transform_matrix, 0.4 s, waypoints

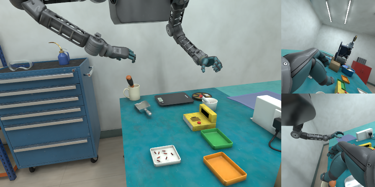R 46 -136 1046, -68 47 -56, 52 85 7, 63, tips 15 8 124, 21 86 126, 4 86 125, -12 87 122. L 291 257 968, 56 -73 -39, -82 -42 -40, 44, tips 14 -17 124, 21 -76 126, 4 -76 126, -13 -77 121. Base. Camera 984 -450 1196, -86 36 -35, 41 91 -6
right matrix: -0.513 0.521 -0.682 0.046 0.246 0.850 0.465 -0.136 0.822 0.071 -0.565 1.046; gripper: 0.063; thumb: 0.015 0.008 0.124; index: 0.021 0.086 0.126; middle: 0.004 0.086 0.125; ring: -0.012 0.087 0.122
left matrix: -0.130 -0.816 0.564 0.291 -0.543 -0.417 -0.729 0.257 0.830 -0.400 -0.389 0.968; gripper: 0.044; thumb: 0.014 -0.017 0.124; index: 0.021 -0.076 0.126; middle: 0.004 -0.076 0.126; ring: -0.013 -0.077 0.121
base: 0.000 0.000 0.000

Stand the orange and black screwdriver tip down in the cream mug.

done
